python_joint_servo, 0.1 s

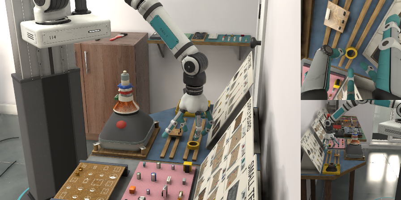R joints -21 73 61 0 46 8, 683 238 73, -1 0 -100, 98 21 -1, 54, tips 0 -35 146, 110 -36 131, 20 29 146, -21 29 147, -113 -36 129. Torso joints 809. Base. Camera 1675 -618 710, -77 52 -37, 57 82 -2
arm.servo_j([-0.363, 1.275, 1.066, 0.005, 0.809, 0.148])
arm.gripper.move(0.054)
arm.move_thumb(0.000, -0.035, 0.146)
arm.move_index(0.110, -0.036, 0.131)
arm.move_middle(0.020, 0.029, 0.146)
arm.move_ring(-0.021, 0.029, 0.147)
arm.move_little(-0.113, -0.036, 0.129)
torso.move(0.809)
base.move(0.000, 0.000, 0.000)

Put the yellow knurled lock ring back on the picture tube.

arm.servo_j([-0.362, 1.298, 1.056, 0.005, 0.788, 0.148])
arm.gripper.move(0.055)
arm.move_thumb(0.000, -0.035, 0.147)
arm.move_index(0.114, -0.037, 0.128)
arm.move_ring(-0.020, 0.028, 0.146)
arm.move_little(-0.113, -0.037, 0.129)
